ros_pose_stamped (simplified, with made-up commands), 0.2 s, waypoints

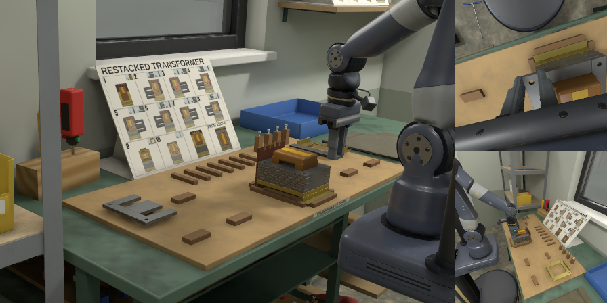R 298 -41 993, 0 0 -100, 0 100 0, 21. Base. Camera -356 1169 1375, 60 -75 -28, -77 -64 6
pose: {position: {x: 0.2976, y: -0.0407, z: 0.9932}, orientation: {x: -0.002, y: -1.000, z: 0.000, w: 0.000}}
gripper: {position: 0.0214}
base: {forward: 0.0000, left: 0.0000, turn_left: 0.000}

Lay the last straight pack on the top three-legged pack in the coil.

pose: {position: {x: 0.3061, y: -0.0282, z: 0.9869}, orientation: {x: -0.002, y: -1.000, z: -0.003, w: 0.001}}
gripper: {position: 0.0000}
